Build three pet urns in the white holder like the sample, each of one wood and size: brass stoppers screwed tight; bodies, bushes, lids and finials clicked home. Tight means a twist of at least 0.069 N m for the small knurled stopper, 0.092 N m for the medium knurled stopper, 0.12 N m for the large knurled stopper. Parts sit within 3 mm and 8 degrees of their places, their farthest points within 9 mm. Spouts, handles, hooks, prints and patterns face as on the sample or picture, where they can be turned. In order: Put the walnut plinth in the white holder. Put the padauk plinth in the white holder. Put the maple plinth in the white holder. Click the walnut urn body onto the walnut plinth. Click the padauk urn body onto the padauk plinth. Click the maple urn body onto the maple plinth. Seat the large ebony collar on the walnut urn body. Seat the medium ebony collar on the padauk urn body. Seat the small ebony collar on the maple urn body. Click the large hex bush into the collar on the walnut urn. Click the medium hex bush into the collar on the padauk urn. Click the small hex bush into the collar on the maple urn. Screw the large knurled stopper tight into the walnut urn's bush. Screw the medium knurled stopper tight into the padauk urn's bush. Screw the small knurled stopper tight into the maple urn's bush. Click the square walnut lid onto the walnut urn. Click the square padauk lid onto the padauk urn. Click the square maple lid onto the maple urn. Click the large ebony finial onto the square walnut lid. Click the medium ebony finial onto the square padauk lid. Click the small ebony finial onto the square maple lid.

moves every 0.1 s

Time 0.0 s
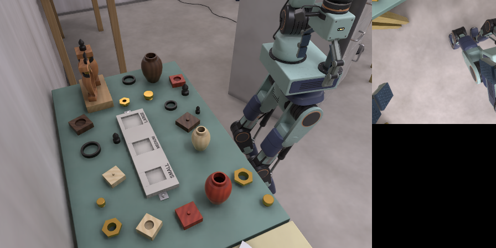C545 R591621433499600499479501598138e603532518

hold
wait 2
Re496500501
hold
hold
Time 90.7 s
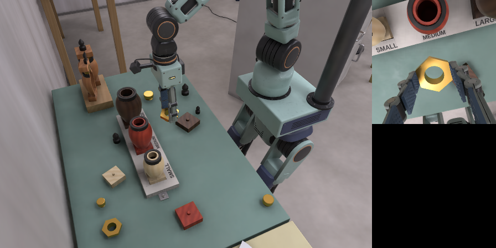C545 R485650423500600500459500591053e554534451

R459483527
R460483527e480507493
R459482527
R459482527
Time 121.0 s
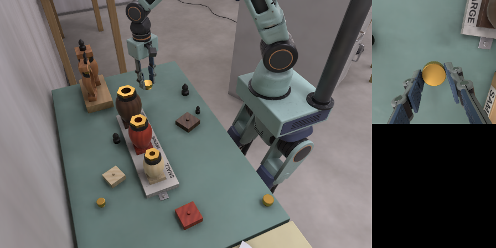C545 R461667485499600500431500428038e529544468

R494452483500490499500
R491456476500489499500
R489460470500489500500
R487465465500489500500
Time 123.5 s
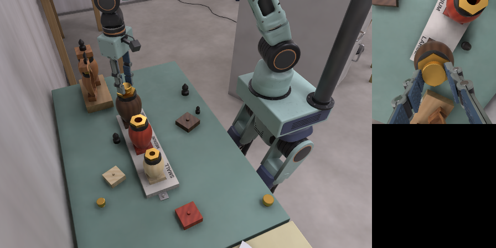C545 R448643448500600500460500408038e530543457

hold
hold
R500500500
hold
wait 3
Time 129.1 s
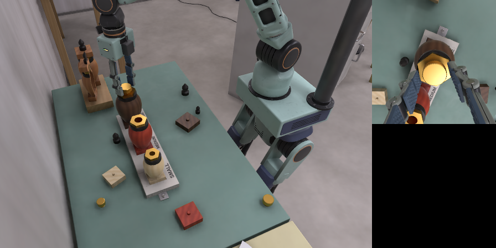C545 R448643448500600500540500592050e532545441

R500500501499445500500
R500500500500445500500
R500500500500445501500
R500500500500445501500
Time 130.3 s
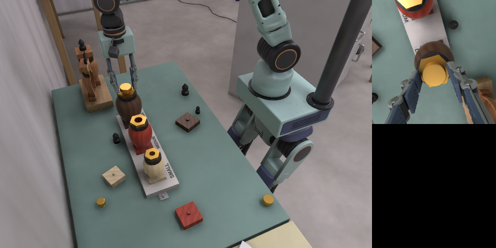C545 R449643448500600500409500459041e531543454

R500500500500511500500
R500500500500540500500
R500500500500554500500
R500500500500556500495
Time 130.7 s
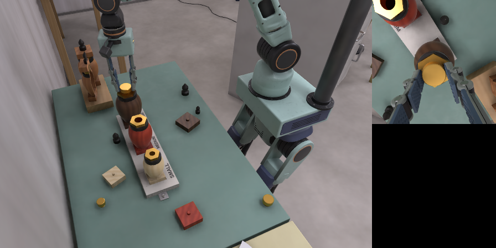C545 R449643448500600500400500501038e531543452

R500500500500556500500
R500500499500556500500
R500500499500555500500e500502487
R500500500500555499500
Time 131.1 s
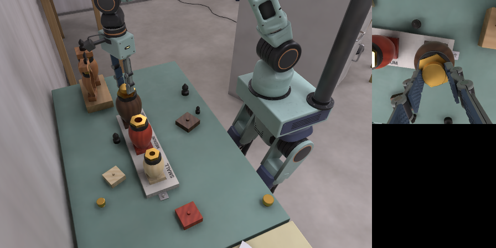C545 R448643448499600500434500575038e532544448

R500500499500555499500
R500500499500555499500
R500500499500555499500
R500500499500555499500
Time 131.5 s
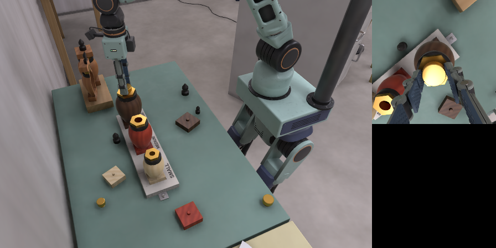C545 R448643448500600500511500599038e531545443

R500500500500555500500
R500500500500555500500e501504485
R500500500500556500500
R500500499500556499500
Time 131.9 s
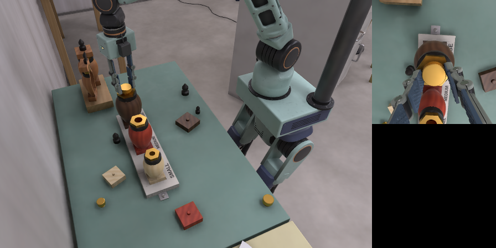C545 R448643448500600500582500558038e532546437

R500500499500555499500
R500500500500556499500
R501500499501555499500
R501500499501555499500
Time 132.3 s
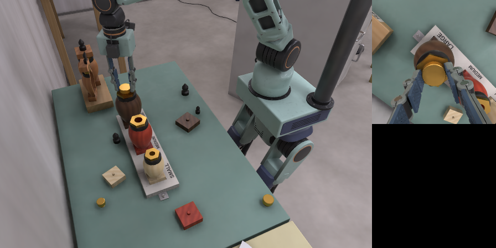C545 R448643448499600500598501479038e532549431

R501500499500555499500e497511481
R500501500499552499500
R500500499500532499500
hold
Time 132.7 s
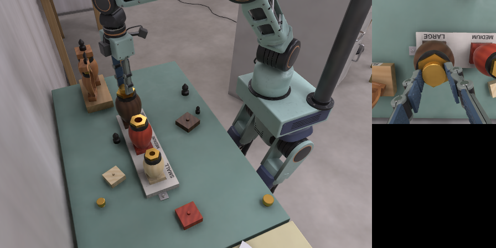C545 R448643448499600501562501421038e531552424

R501500499499501499500
hold
hold
R500500499499498499511
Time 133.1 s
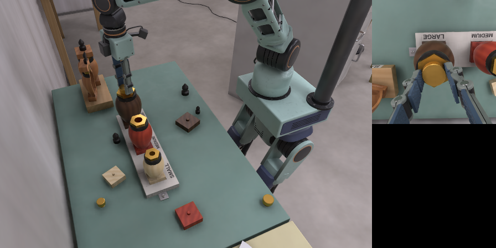C545 R448643448499600501561501420038e531552424

R500500499499493499500
R501500499499474499500
R501500500499455499500
R500500500499446500500
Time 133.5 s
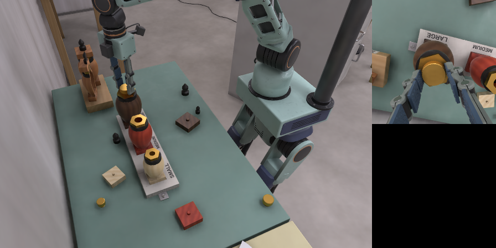C545 R449643447500600500585500448044e531550428

R499500501499444500500
R501500501500445500500
R500500501500445500500
R500500500499445500500
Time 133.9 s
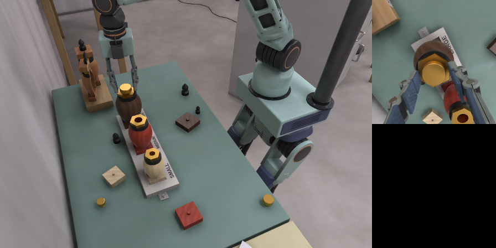C545 R449644448500600500598500519050e532547436

R500499500499445500500e500496512
R500500500500444501500
R500500500500444501500
R500500501500444500500
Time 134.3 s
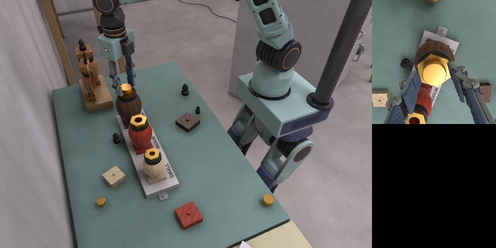C545 R448643448499600500553500585050e532545441

R500500500500444500500
R500500500499444500500
R500500500499445500500
R500500501500445500500
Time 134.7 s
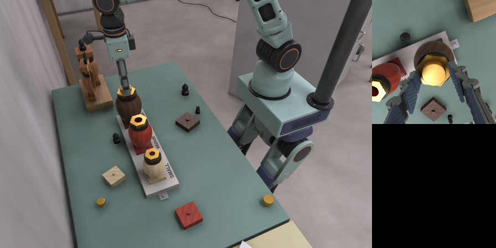C545 R448643448500600500462500592050e531544447

R500500500500445500500
R500499500500445500500
R500500500499444501500
R500500500499444501500e500498506
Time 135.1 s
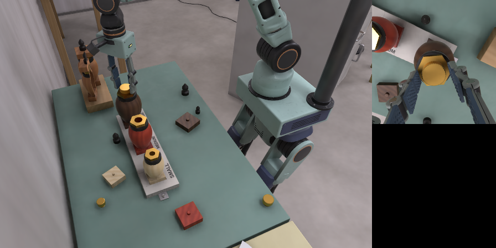C545 R448643448500600500406500534050e531543451

R500500500500445500500
R500500499500444500500
R500501500500447500485
R501500501500461500500
